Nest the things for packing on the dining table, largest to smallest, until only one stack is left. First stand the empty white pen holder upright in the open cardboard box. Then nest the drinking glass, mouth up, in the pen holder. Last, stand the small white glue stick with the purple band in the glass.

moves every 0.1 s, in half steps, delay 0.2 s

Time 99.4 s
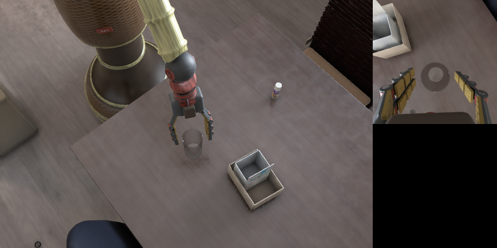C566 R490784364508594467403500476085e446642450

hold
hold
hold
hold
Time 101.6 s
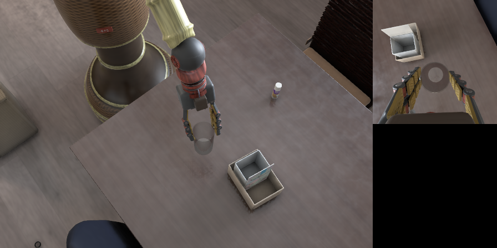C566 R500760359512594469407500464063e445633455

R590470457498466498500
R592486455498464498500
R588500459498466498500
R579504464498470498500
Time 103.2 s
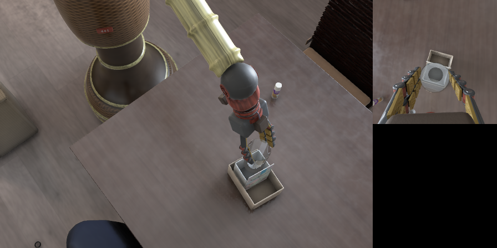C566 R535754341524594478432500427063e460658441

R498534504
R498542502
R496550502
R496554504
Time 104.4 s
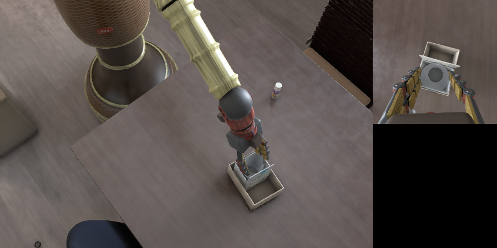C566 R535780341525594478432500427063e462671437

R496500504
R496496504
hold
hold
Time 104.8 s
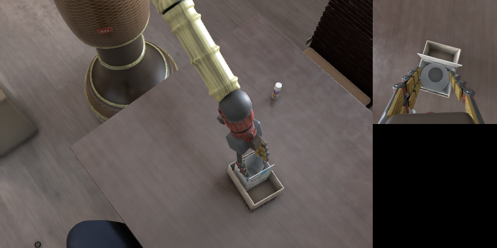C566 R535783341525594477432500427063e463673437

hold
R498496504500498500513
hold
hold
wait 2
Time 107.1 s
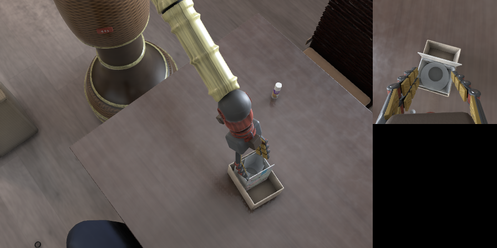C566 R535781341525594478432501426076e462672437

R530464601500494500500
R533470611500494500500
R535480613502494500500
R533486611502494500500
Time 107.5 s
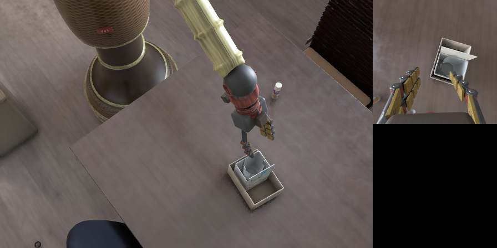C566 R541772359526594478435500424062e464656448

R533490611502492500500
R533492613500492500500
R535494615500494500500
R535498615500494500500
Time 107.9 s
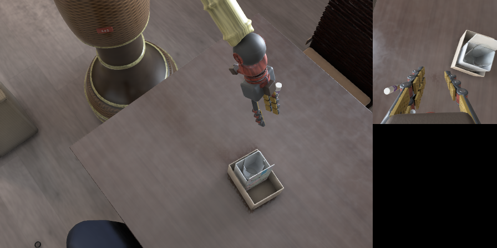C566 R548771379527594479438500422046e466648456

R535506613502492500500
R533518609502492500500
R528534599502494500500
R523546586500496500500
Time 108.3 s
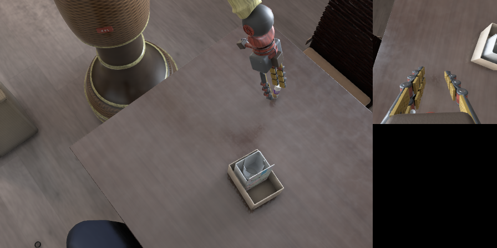C566 R555772401528594480442500419046e470642468

R515544559500496498500
R509534535
R503516514
hold
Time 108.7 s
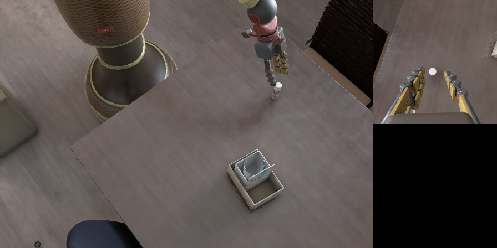C566 R560781416528594480444500417046e475643474

R498494502
Re517504489
hold
hold
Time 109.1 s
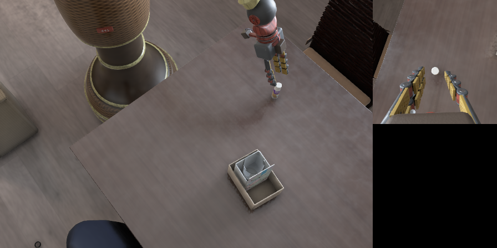C566 R561782417529594481444500417046e476645474

hold
R498496502
R498498502500500500500
R500508500
R502520496
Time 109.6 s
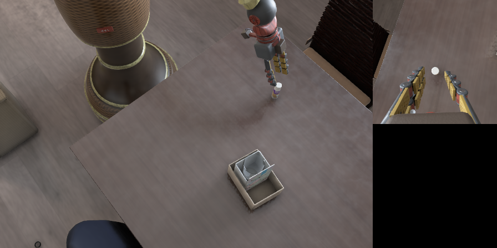C566 R561783417529594481444500417046e476644474

R504530494500498500500
R506532495500498500472
R506526496
R504520498
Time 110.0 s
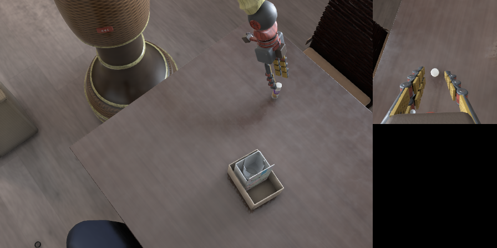C566 R562788416529594482445500417046e478647473

R502508500
hold
hold
hold
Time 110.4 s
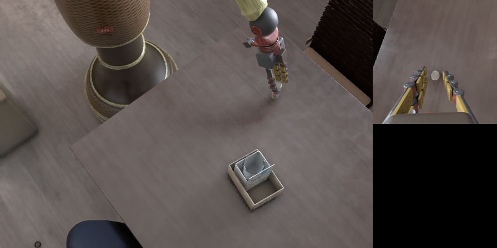C566 R563792416528594482445500416032e480652471

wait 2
R498496502500500500497
R498494502
R498480502
R496460498
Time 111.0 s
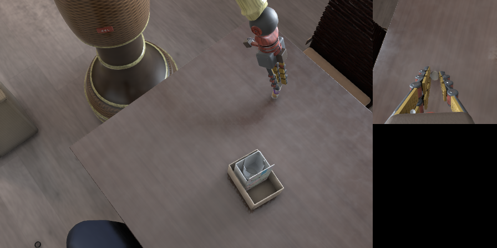C566 R563792416528594482445500416020e480652471

R491432485498502500500
R484416471498504500500
R481404458500506500500
R478404452500508498500
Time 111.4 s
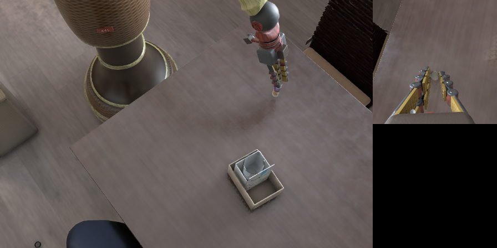C566 R562783414528594481444500417020e478648472

R476404444500508498500
R475404442500508500500
R471410433498510500500
R470420429498512500500
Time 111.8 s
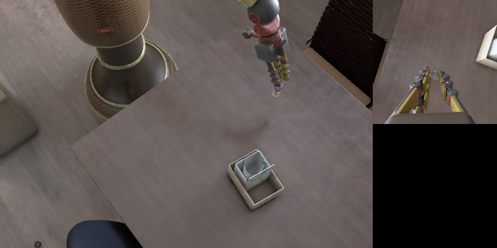C566 R558765403529594479440500420020e471638471

R464432419498512498500
R463444411498512498500
R460458404498512498500
R460470400498514498500
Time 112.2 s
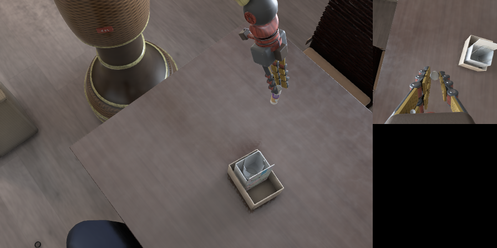C566 R552750388528593476434500425020e465633468

R460480400498514498500
R460488400498514498500
R458498400496514498500
R458510400496516498500
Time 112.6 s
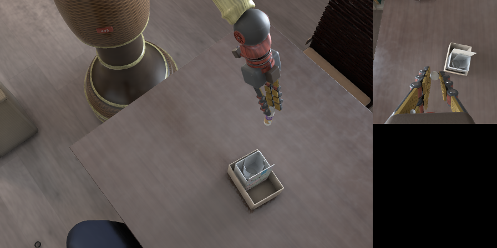C566 R544745367526593474428501431020e461637460

R461528413496514500500
R470540425496510500500
R480540450498506500500
R486532473498504498500
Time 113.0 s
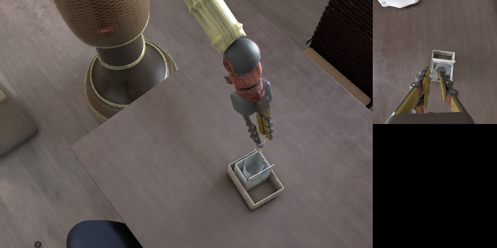C566 R537749348524592470421501438020e459645449

R493512491
hold
R498494504
hold
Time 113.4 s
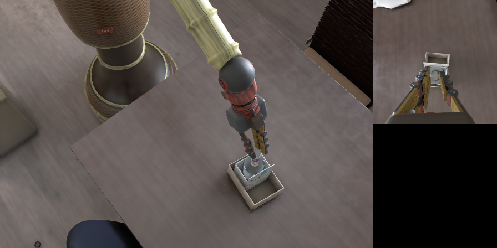C566 R534755342524592469420501440020e459652445

hold
hold
R500514500
R500534496500502500500
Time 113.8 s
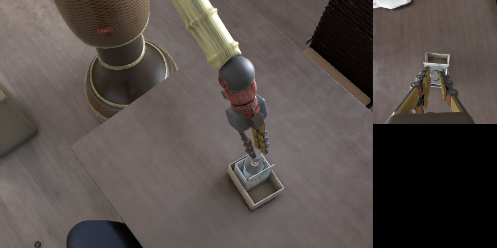C566 R535755342524592469420501440020e459652445

R502558494
R505568492500500500500
R502568494
R502558494
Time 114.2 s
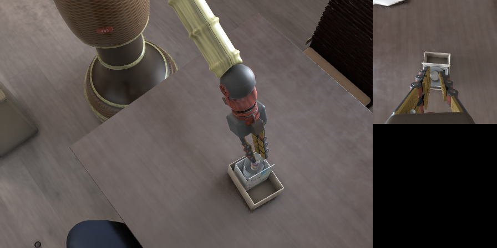C566 R536766340523592469419501441020e462660442

R500540498
R498528502
R498518502
R498516504
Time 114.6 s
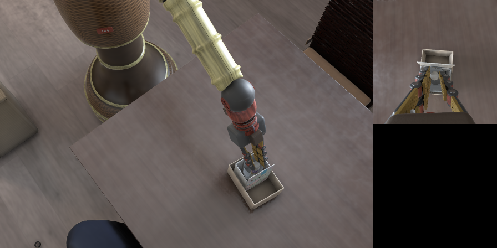C566 R536776339524592469420501441020e463666440

R496510504
hold
hold
hold
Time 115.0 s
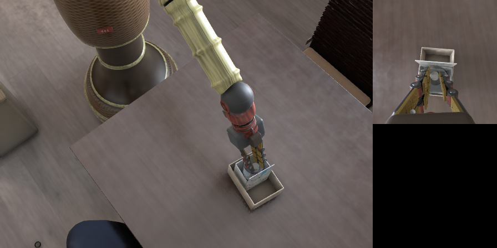C566 R536779340524592469420501441020e463668439

hold
R498496502500500500505
hold
hold
hold
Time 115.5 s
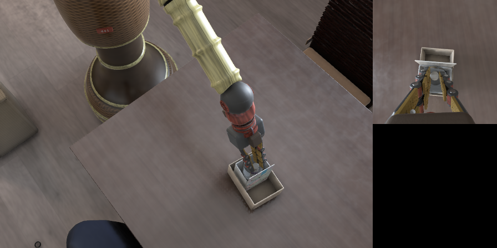C566 R536779339524592469420501441020e463668439

hold
hold
hold
hold
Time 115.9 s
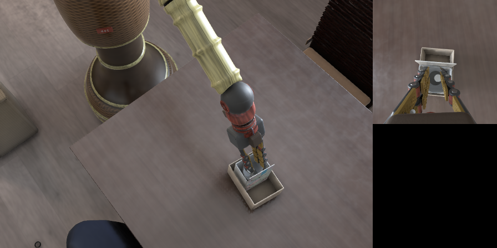C566 R536779340524592469420501441025e463668439

R498486502
R498470502
R498448504
R496432506
R487422517500500500540
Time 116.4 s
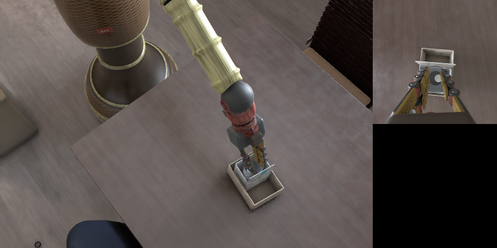C566 R536776339524592469420501441025e463665440

R471418536500500500540
R460422553500500500540
R455424559500500500540
R460440553502500500540
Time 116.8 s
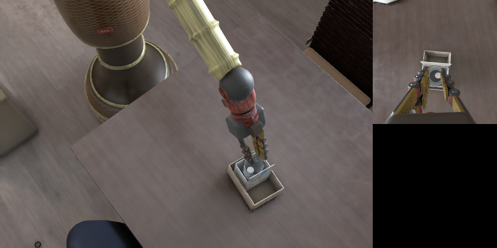C566 R534764342524592469420501441025e460655444

R469458540502500500540
R480478524502500502540
R491490511502500502540
R498496504502500500540
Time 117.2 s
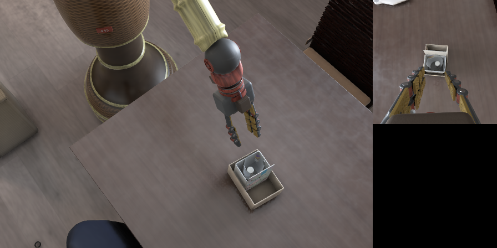C566 R526751352524592468420501441051e454640452

hold
hold
hold
hold
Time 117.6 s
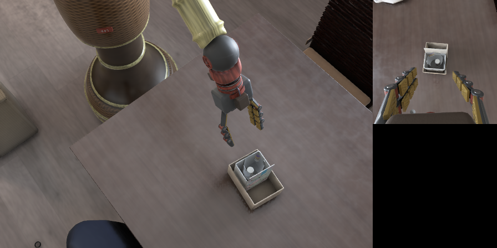C566 R526751353524592469420501441086e453638453

hold
hold
hold
hold
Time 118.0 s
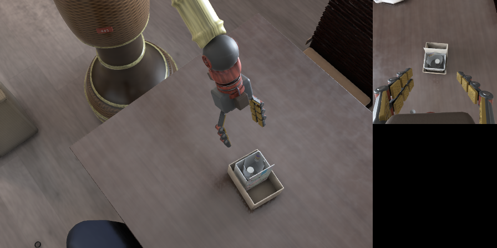C566 R526750354524592469420501441099e453638453

hold
hold
hold
hold
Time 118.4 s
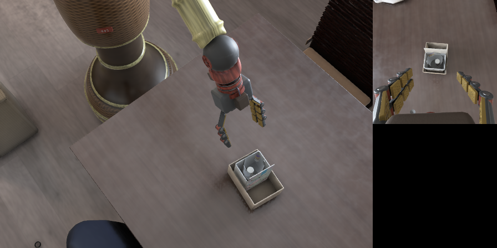C566 R526750354524592469420501441100e453638453

hold
hold
hold
hold
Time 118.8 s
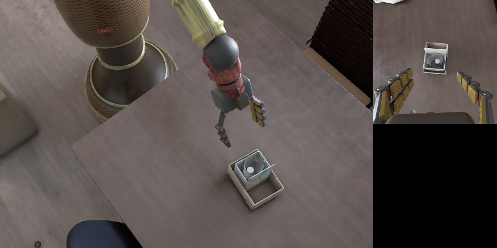C566 R526750354524592469420501441099e453638453

done
